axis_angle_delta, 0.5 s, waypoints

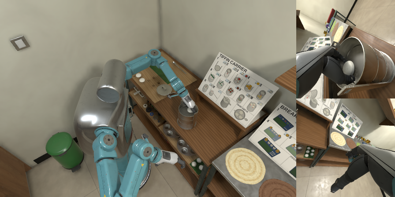R 401 -313 1052, 0 0 -100, 100 0 0, 96, tips 15 -12 123, 21 106 124, 4 106 125. L 568 147 873, 24 16 -96, -59 80 -1, 30, tips 14 -15 124, 15 -76 125, 6 -44 67. Base. Camera 389 -669 1947, -9 65 -75, 100 4 -9

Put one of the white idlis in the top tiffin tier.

right position: 0.0 0.0 0.0; thumb: 0.0 0.0 0.0; index: 0.0 0.0 0.0
left position: 0.0 0.0 0.0; gripper: 3.4; thumb: 0.0 0.3 0.0; index: 0.0 -0.3 0.0; middle: 0.0 0.0 0.0
base: 0.0 0.0 0.0
